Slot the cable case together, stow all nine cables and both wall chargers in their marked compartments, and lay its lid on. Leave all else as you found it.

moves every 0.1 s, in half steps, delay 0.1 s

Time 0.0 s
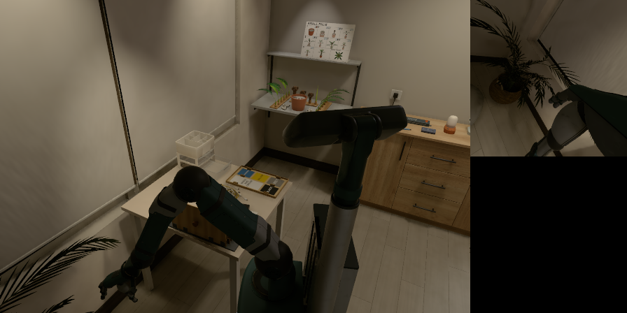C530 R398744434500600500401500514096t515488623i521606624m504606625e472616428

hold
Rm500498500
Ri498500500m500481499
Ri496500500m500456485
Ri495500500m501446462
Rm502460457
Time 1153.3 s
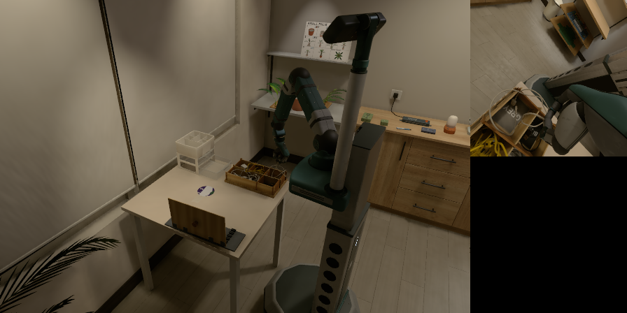C530 R563739655457590504575538447000t517539606i520549607m507545562e577603624

R446486517533498510500
R431482520542498515500
R434484522539500516500
R450494534529506514500
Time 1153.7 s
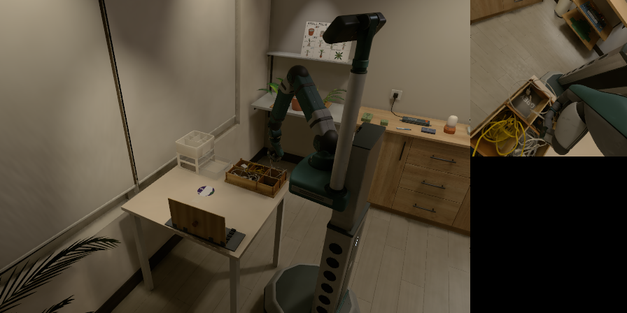C530 R552736659450584523572555457000t517540606i520549607m507545562e574599620

R468506544518512508500
R488520553505518503500
R504530560493524496500
R513536565487526495500
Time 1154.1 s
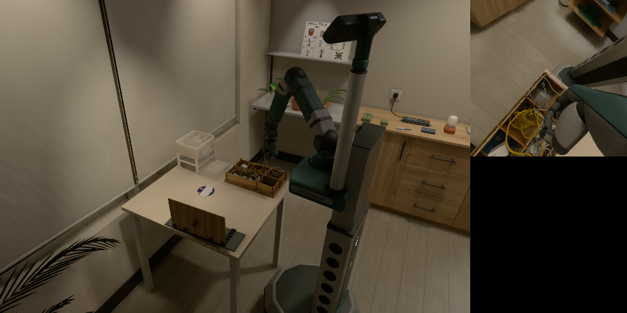C530 R547739671451579536565561454000t517540606i520549607m507545562e571603622

R517538566485526494500
R517538563486526492500
R517534554488524493500
R522526513490518494500
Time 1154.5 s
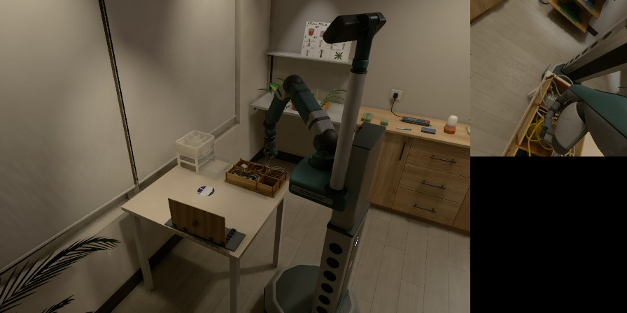C530 R551747684462585535558552437000t517540606i520549607m507545562e572616632

R530516469491512495500
R532508437493508496500
R531506430493506496500
R531508430493506496500
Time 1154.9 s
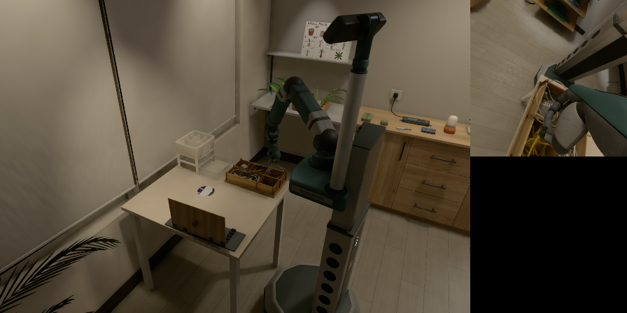C530 R557749674467588533555546430000t517540606i520549607m507545562e573614631

R530508432493506496500
R531506430493506496500
R531506430493506496500
R531506430491506495500
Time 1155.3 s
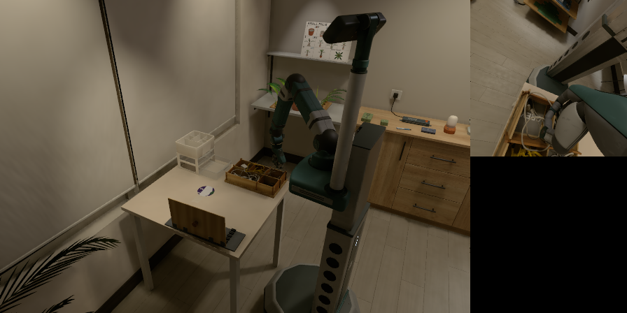C530 R563751661470590530553542426000t517540606i520549607m507545562e574611630

R528506435493506496500
R520504458495504497500
hold
hold
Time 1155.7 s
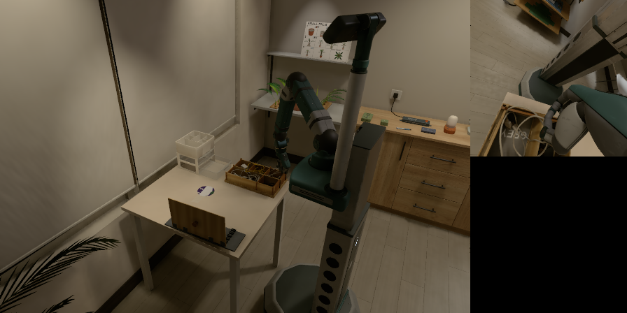C530 R568752651473592528551538423000t517540606i520549607m507545562e575609628

hold
hold
R488512509497498498500
R476524518490496497500
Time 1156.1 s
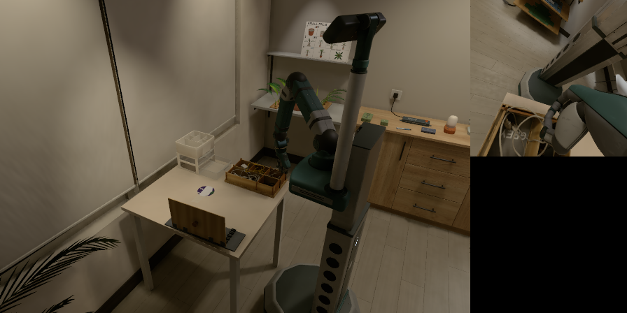C530 R567752651473593527552537423000t517540606i520549607m507545562e575610629

R469532526489496496500
R472532528489496496500
R480530530485498494500
R484530535480502491500
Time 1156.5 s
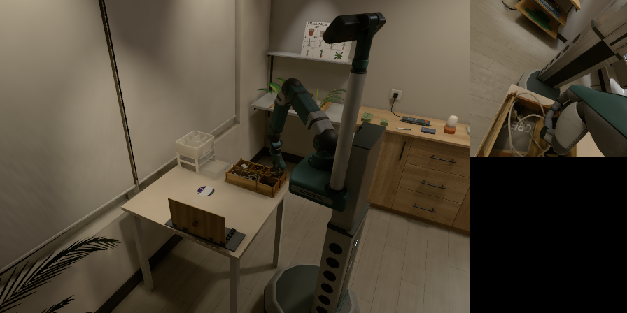C530 R562758656476595519555529422000t517540606i520549607m507545562e571618632

R489532540478504490500
R492534537478504490500
R497538526485502494500
R499544513492502498500
